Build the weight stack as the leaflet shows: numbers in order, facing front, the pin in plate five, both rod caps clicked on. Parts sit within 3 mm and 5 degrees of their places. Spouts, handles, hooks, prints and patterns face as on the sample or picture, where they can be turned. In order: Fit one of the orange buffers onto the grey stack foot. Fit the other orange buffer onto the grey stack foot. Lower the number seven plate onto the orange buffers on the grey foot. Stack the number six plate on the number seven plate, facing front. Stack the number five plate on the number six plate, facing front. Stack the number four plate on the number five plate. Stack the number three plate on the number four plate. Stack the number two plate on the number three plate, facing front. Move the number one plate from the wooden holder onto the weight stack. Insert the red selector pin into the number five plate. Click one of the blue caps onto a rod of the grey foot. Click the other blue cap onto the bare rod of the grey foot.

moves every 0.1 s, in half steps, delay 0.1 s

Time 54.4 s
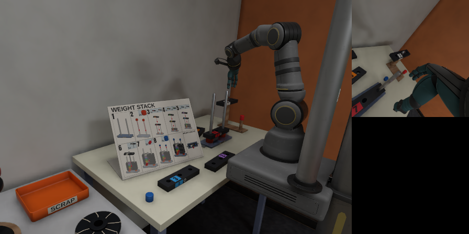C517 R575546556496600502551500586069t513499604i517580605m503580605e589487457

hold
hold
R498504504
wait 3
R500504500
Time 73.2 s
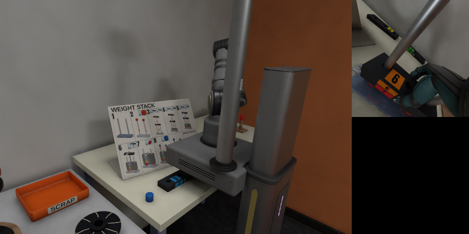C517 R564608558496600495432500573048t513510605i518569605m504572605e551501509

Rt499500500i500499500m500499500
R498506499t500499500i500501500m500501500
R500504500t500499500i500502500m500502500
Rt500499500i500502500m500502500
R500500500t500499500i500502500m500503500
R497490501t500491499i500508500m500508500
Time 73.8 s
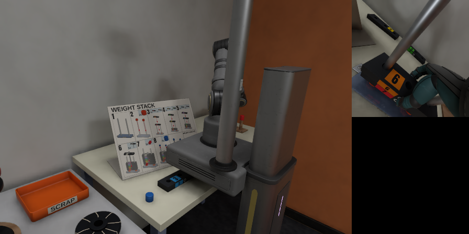C517 R564608558496600495432501573054t513506604i518572605m504574605e551501509

R497474501t500488500i500514500m500513500
R493446501502498501500t500486499m500513500
R487418502502496501500t500492500i500508499
R476398508502492501500i500501500m500503500
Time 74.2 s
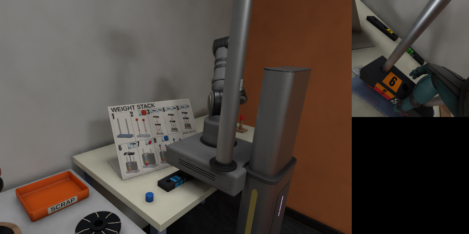C517 R563603558496600495432501573078t513495604i518585605m504586606e550498506

R462392512502488501500m500499500
R444398516502482501500t500501500m500497499
R425410518504474502500m500498500
R407428515504468502500m500499500
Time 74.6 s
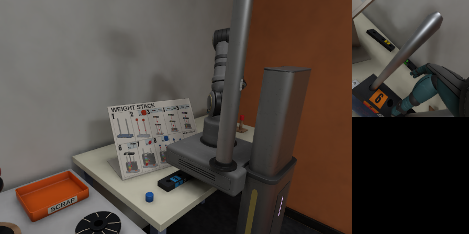C517 R557584560496600497427499568081t513492604i518586605m504588605e547490494

R393446506504464505500
R382466493504464505500
R381478481503464506500
R379486473503464506500
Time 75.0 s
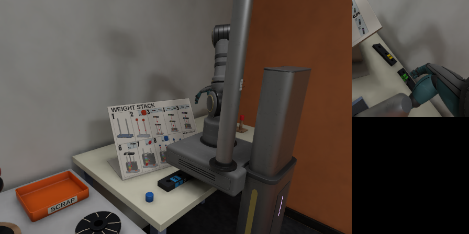C517 R539573561495600498414496551081t513492604i518586605m504587605e545488487

R380492467502464505500
R380496462502464505500
R383500460502466505500
R390502461503468506500
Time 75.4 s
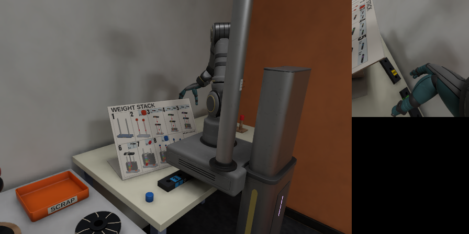C517 R517570555492600498405493530081t513492604i518586605m504587605e542487484

R399502464502470505500
R420504472502476505500
R445504480501484503500
R472504490501492503500
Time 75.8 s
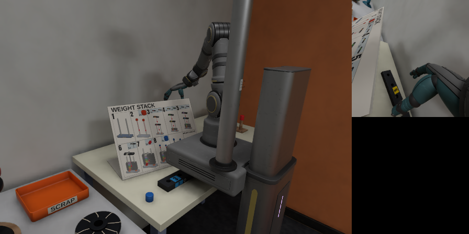C517 R498570549489599498401490512081t513492604i518586605m504587605e539487484

R488502496
hold
hold
hold
hold
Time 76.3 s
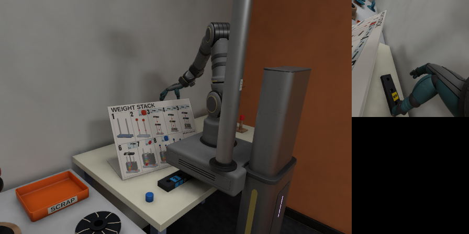C517 R495570547488599498401488508081t513492604i518586605m504587605e539487484

hold
R501504503
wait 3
B500499500
B499493500
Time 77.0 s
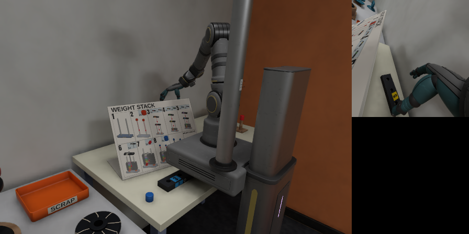C517 R495571547488599498401488508081t513492604i518586605m504587605e539487484

B498480500
B496466500
B495453500
B494444501
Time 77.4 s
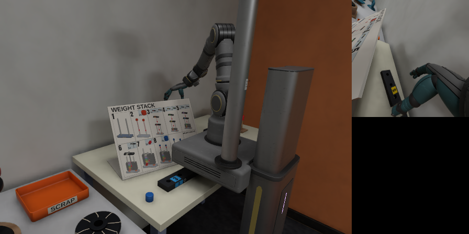C517 R502571554488599498401489508081t513492604i518586605m504587605e544487489

B493439501
B493438501
B494441500
B494447500
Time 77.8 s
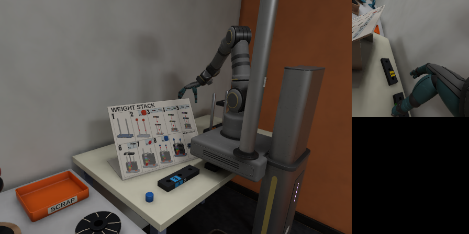C517 R522571571488599498401488508081t513492604i518586605m504587605e563487505

B495457500
B496469501
B498483500
hold
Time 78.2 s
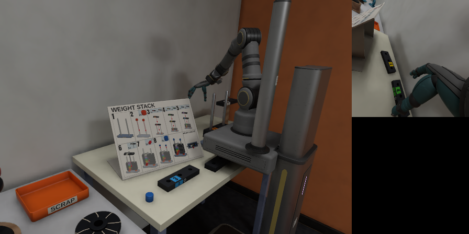C517 R535571582488599498401488508081t513492604i518586605m504587605e578487518

hold
hold
hold
hold
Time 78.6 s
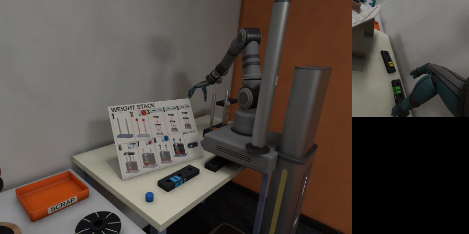C517 R535571582488599498401488508081t513492604i518586605m504587605e579487518

R488506496500496500500
R472512490501490503500
R447522481501482503500
R427530476502474505500
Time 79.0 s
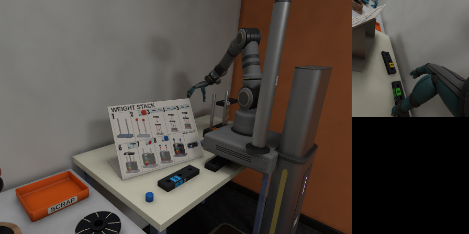C517 R532572581488599498401488504081t513492604i518586605m504587605e578487519

R410536469502468505500
R400542466501464507500
R396544466501464507500
R395546468501464507500
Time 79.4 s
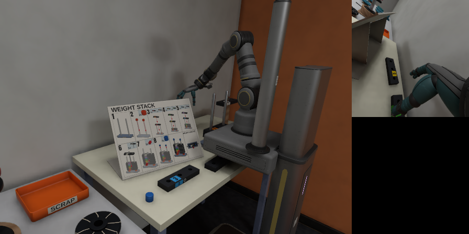C517 R515578575485599496402485484081t513492604i518586605m504587605e573490524

R394548470501464507500
R396550471498464508500
R397554473498466508500
R398558474499470506500
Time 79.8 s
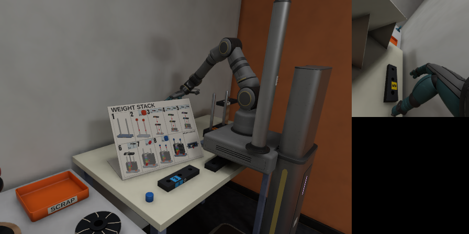C517 R496586569483598491409481463081t513492604i518586605m504587605e563498533

R403564474499474506500
R409570475499476506500
R420574481500480504500
R433574485501486503500
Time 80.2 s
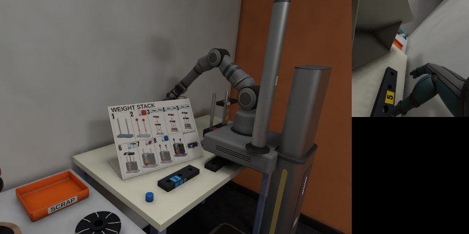C517 R479598564481597487418477448081t513492604i518586605m504587605e552511540

R455564490501492503500
R476548494
R492528498
R497512501
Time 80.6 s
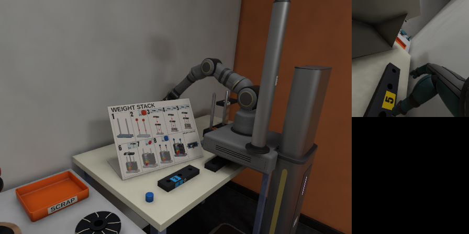C517 R471608562481597486421477443081t513492604i518586605m504587605e545523543

hold
hold
hold
R502518501
R502536501500498500500
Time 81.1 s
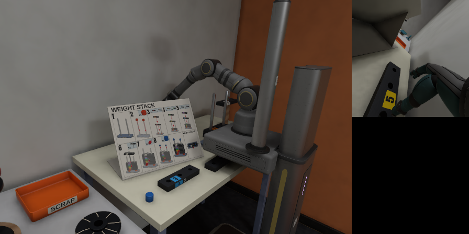C517 R470609562481597487421476443081t513492604i518586605m504587605e544524544

R502546501
R500546500
R500540500
R500532500e493518501
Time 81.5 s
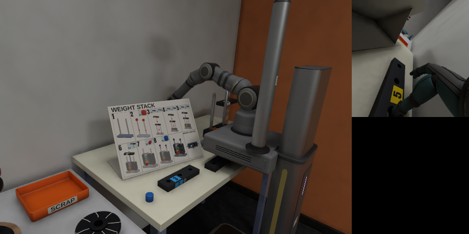C517 R471617562481597486421477443081t513492604i518586605m504587605e543528545

R502520501e492510498
hold
hold
R500502500
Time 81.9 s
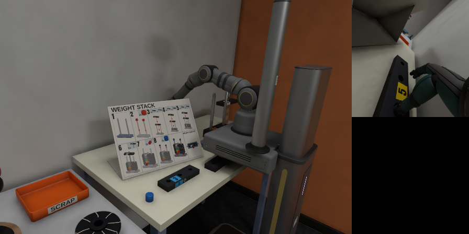C517 R471620562481597486421477443081t513492604i518586605m504587605e542531545

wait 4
R500500500
hold
hold
hold
R507504499
R515504497498502499500
